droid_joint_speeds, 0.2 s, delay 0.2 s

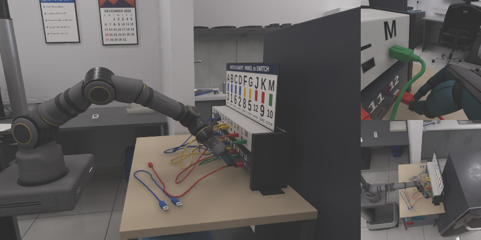R joints 19 54 37 76 87 -59 -23, 679 -64 69, 61 2 -79, 1 -100 -1, 0, tips 13 33 105, 13 49 105, 5 37 62. Torso joints 484. Base. Camera 433 -774 394, 10 97 -23, 99 -11 -3

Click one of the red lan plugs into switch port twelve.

[-0.05, 0.10, -0.01, -0.17, 0.01, -0.01, -0.09, 1.00, -0.002, -0.027, 0.010, -0.004, 0.026, 0.012, 0.000, 0.000, -0.012, 0.000, 0.000, 0.000, 0.00]
